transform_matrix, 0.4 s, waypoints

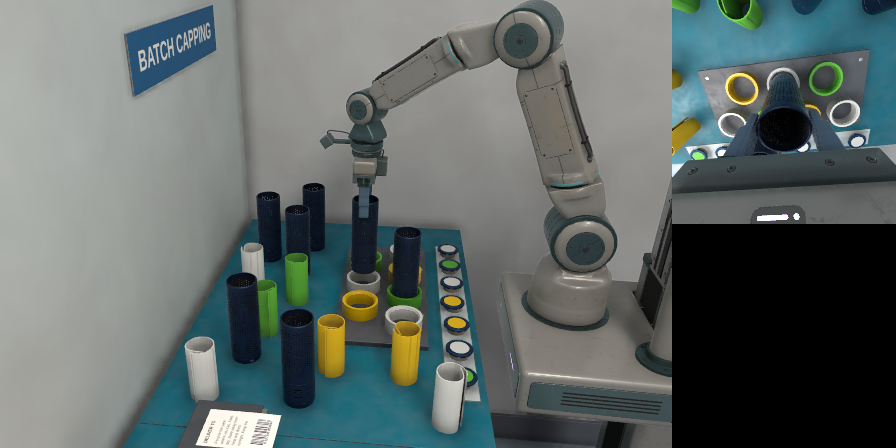R 476 -152 222, 0 0 -100, 0 -100 0, 59. Base. Camera 369 1061 756, 13 -89 -43, -99 -14 0
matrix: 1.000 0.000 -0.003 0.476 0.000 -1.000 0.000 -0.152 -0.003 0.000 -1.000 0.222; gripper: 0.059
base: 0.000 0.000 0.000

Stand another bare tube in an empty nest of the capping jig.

matrix: 1.000 0.000 -0.002 0.476 0.000 -1.000 -0.001 -0.151 -0.002 0.001 -1.000 0.185; gripper: 0.052
